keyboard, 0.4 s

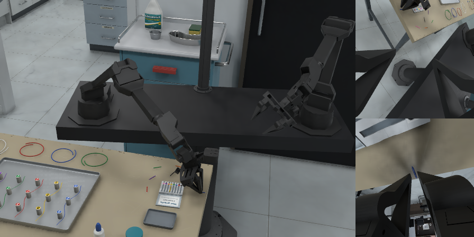R 107 938 1068, 44 89 -10, 19 2 98, 12. L 316 783 1241, -70 70 -14, -50 -34 79, 66. Camera 953, 2 52 85, 100 -3 0

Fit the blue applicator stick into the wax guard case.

R> d2 w2 x6
